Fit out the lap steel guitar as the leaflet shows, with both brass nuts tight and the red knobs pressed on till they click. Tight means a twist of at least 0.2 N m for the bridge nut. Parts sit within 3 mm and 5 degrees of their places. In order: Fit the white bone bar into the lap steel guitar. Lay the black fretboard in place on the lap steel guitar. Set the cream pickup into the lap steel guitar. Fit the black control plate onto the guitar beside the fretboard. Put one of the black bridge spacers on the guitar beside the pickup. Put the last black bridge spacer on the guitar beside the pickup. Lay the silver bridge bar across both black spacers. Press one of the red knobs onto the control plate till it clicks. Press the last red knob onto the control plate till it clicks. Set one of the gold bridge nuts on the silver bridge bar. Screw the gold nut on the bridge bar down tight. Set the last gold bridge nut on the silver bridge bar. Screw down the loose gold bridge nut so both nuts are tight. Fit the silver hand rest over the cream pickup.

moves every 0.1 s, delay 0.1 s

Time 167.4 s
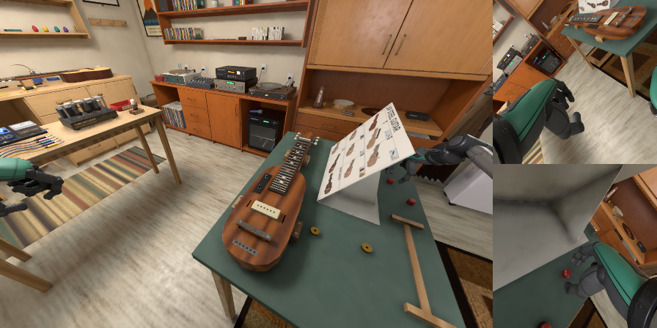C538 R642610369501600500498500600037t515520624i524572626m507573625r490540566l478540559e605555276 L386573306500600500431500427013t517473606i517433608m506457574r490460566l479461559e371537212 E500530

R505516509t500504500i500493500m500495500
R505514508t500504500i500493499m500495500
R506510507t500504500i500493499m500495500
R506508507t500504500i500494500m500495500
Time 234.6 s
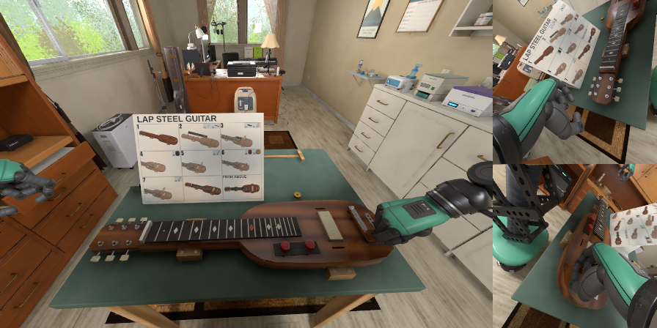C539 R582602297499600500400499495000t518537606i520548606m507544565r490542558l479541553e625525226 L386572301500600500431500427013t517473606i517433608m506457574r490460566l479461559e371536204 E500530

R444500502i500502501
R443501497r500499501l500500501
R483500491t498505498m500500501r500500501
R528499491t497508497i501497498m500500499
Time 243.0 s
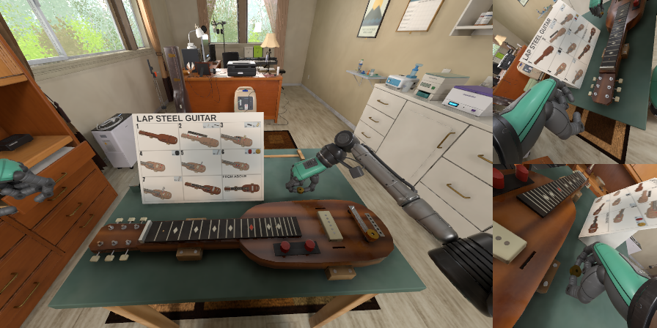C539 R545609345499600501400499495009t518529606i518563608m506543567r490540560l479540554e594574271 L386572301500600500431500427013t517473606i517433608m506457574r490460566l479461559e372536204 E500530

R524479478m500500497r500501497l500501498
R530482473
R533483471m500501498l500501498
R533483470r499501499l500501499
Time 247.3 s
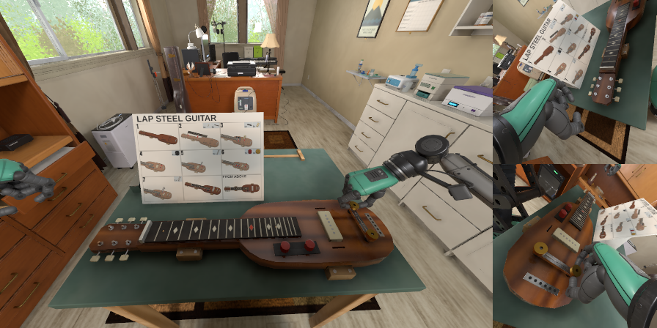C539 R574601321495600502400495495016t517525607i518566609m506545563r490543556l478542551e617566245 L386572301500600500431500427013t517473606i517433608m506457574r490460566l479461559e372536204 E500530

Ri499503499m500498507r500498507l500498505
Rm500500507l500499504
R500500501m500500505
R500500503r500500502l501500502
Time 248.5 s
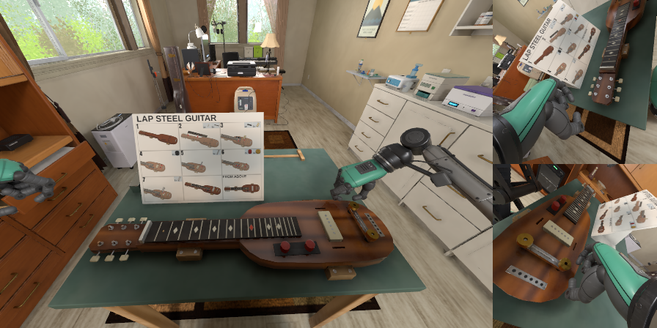C539 R573601329499600500400499496018t517524607i517571608m506543574r490541566l479539559e612568253 L386572301500600500431500427013t517473606i517433608m506457574r490460566l479461559e372536204 E500530

hold
R496500499t501505499i501495500
R492500497
R489500496i501495500
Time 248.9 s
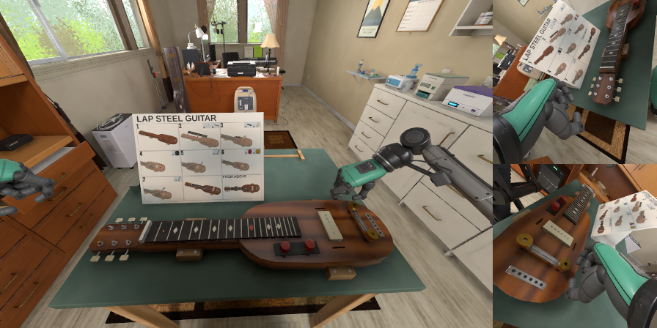C539 R571601328499600500400499495013t517527606i518567608m506543574r490541566l479539559e612569253 L386572301500600500431499427013t517473606i517433608m506457574r490460566l479461559e372536204 E500530

R490500497t500502500i500495500
R490500497i500495500
R489500497t500502500i500495500
R484500495t500503500i500495500
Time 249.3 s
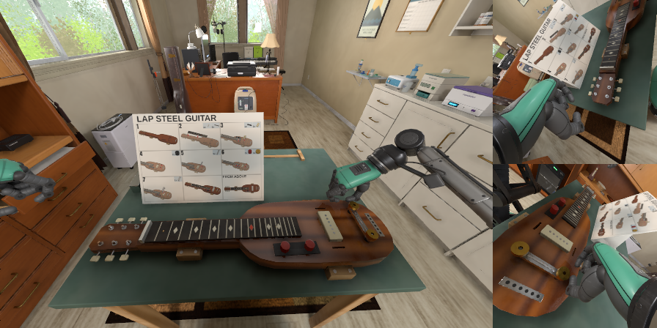C539 R567601327499600500400499495008t517529606i518561608m506543574r490541566l479539559e612569253 L386572301500600500431499427013t517473606i517433608m506457574r490460566l479461559e372536204 E500530

R484500493t500504500i500495500
R509499491t500504500i500495500
R539499491i501495500e515486483
R555500499t502502501i501495500
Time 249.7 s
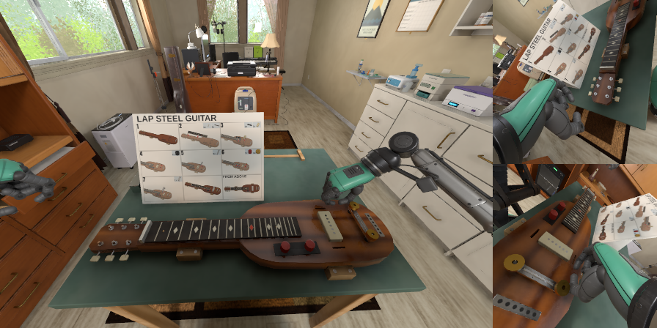C539 R567601324499600500400499495000t515535606i518556608m506543574r490541566l479539559e614568249 L386572301500600500431500427013t517473606i517433608m506457574r490460566l479461559e372536204 E500530

R551500507t504501501i500495499
R514500510i501495497
R472499508t501504500
R448500500
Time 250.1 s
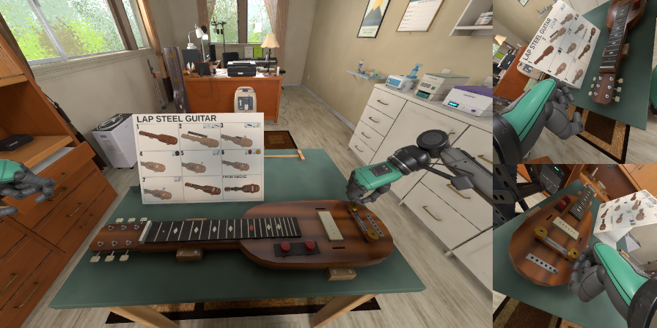C539 R575602328498600499400498495000t517538606i519555608m506543574r490541566l479539559e612568252 L386572301499600500431499427013t517473606i517433608m506457574r490460566l479461559e371536204 E500530

R452500491t500503500
R490500486t500504500
R533499489t500501499i500498499
R555499499t501502498i501495498m500500498r500500499l500501499
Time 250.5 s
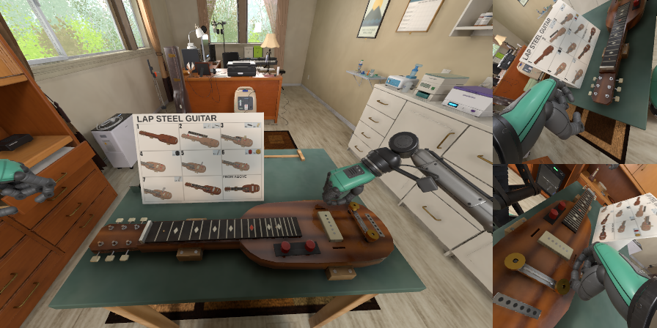C539 R567601324499600500400499495000t515543606i519556608m506543574r490541566l479539559e614568249 L386573301500600500431500427013t517473606i517433608m506457574r490460566l479461559e372536204 E500530

R552500507t504503497i501492496m500500497r500500497l501500497
R515500509i502488495m500500497l501500497
R472500508m500500497r500500497l501501497
R449500500t501504498m500500497r500500497l501501497e493507508
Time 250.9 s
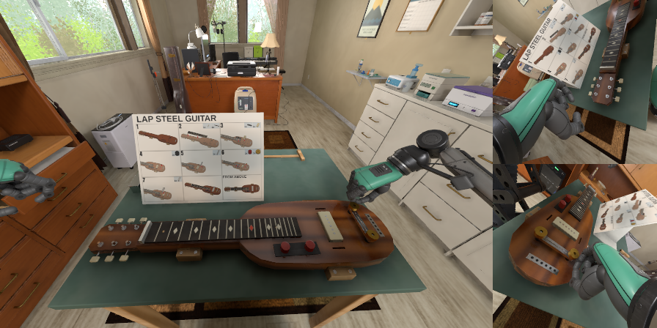C539 R578602327498600499400498496000t517542605i519553608m506543571r490541563l479539556e612568253 L386572301499600500431499427013t517473606i517433608m506457574r490460566l479461559e371536204 E500530

R452500491m500500497
R491499487m500500497r500500497l500500498
R533499488t501505498m500500497l500500498
R554499498m500500497r500501497
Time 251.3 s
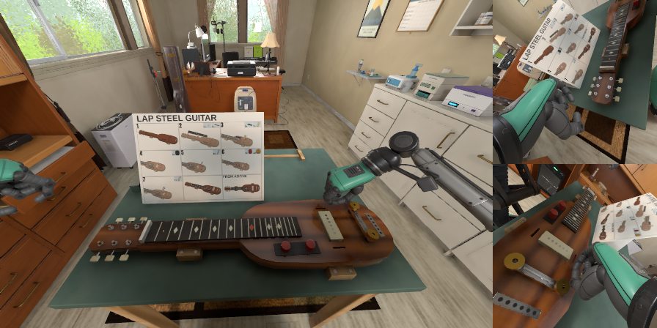C539 R567601324499600500400499495000t516543605i519552608m506543567r490541559l479540553e615567249 L386572301500600500431500427013t517473606i517433608m506457574r490460566l479461559e372536203 E500530

R551501506t504503498i501495497m500500497r500501497l500501498
R516501508t504503498i502490494
R473500508i502492496m500501498r499501499
R449500501l500501500
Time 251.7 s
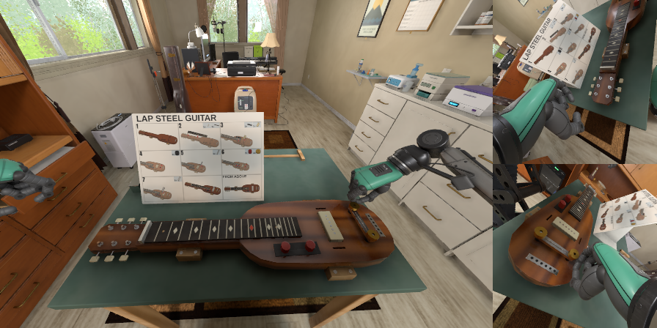C539 R578601327498600499400498496000t517543605i519552608m506543564r490541557l479541551e612568252 L386572301499600500431499427013t517473606i517433608m506457574r490460566l479461559e371536204 E500530

R452500491m500502499r499502499l500501500
R490500486i500494496
R533499489
R555499499t501504498i499496497m500500499r500501499l500501499
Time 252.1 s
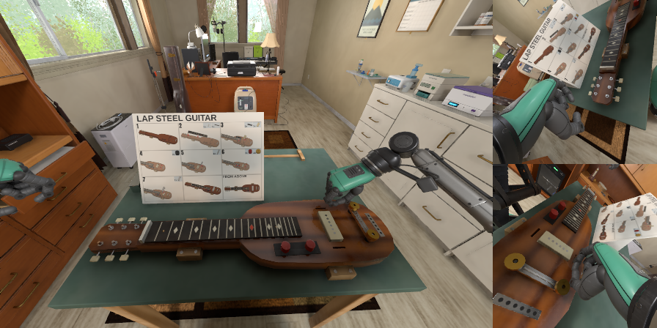C539 R567601324499600500400499495000t515543605i520552608m506545563r489543556l478542551e614568249 L386572301500600500431500427013t517473606i517433608m506457574r490460566l479461559e372536203 E500530

R552501507t503500500i500498499m500499501r500500501l500500501
R516501508t503501499i502492496m500499503r500499502l501499502
R472500508t502505498i502492496m500499502
R449499500i501493496r500500499l501500500e492507508
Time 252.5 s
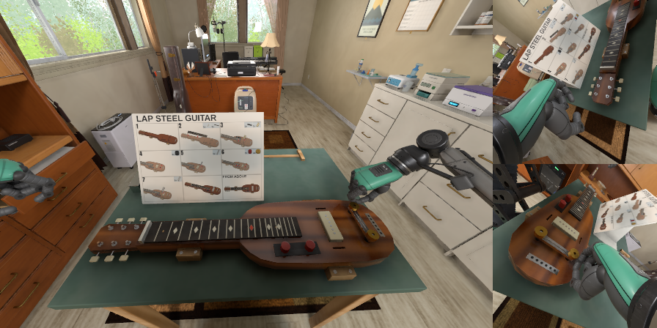C539 R578602327498600499400498496000t517542605i520552608m506544564r490543557l478541552e612568252 L386572301499600500431499427013t517473606i517433608m506457574r490460566l479461559e371536204 E500530

R452500491m500501499l500500499
R491500487
R533500488m500501499l500500499
R555499499t502503498i501496497m500500498r500501498l500501499
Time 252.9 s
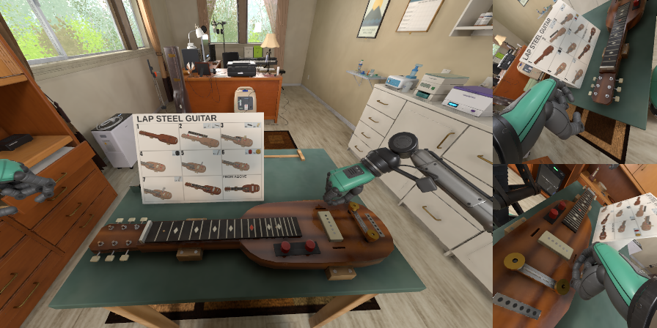C539 R567602324499600500400499495000t515543606i519552608m506545564r490543556l478541551e615568249 L386573301500600500431500427013t517473606i517433608m506457574r490460566l479461559e372536204 E500530

R551500507t504500499i501498498m500499500r500500501l501500500
R516501508t503501499i502491496m500499502r500499502l501499502
R472500508t502505498i502491496r500499502
R449500500i501492496m500501500r500501500l500500501
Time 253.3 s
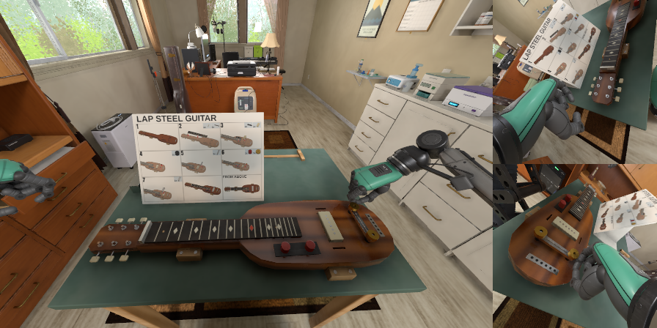C539 R575602328498600500400498496000t516542605i520552608m507544564r490542558l479541552e612568253 L386572301499600500431499427013t517473606i517433608m506457574r490460566l479461559e371536204 E500530

R452499491r500501499l500501499
R490499487r500501498
R533500488m500500499
R555500499t502504498i501496497m500500498r500501498l500501499
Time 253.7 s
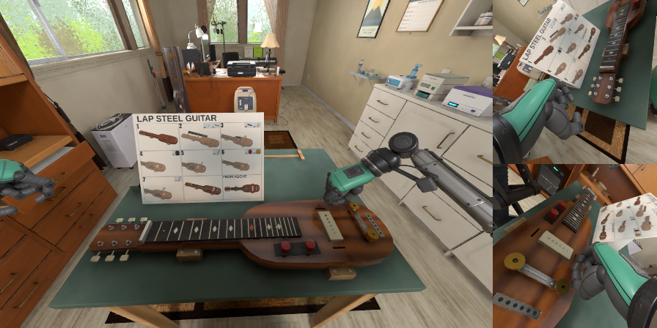C539 R570601324499600500400499496000t513543606i519552608m507545563r490543556l478542551e614568249 L386573301500600500431500427013t517473606i517433608m506457574r490460566l479461559e372536204 E500530

R551501507t504500500i501498499m500499501r500499501l500500501
R516501509t504501499i502491496m500499503r500499503l501499502e498497508
R473500508t503505497i502491495m500499502r500499502l501499501
R449499500i501492495r500500499
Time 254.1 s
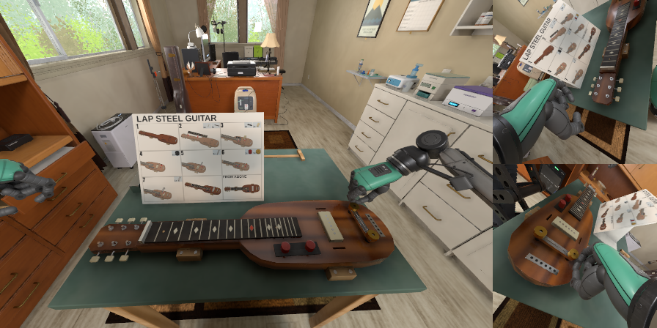C539 R578602327498600499400498496000t516543606i520552609m507544565r490542558l478541552e612568252 L386572301499600500431499427013t517473606i517433608m506457574r490460566l479461559e371536204 E500530

R452499491m500501498l500500499
R491500486r500501498
R533500489l500501499
R554499499t502504498i501495497m500500498r499501498l500501499
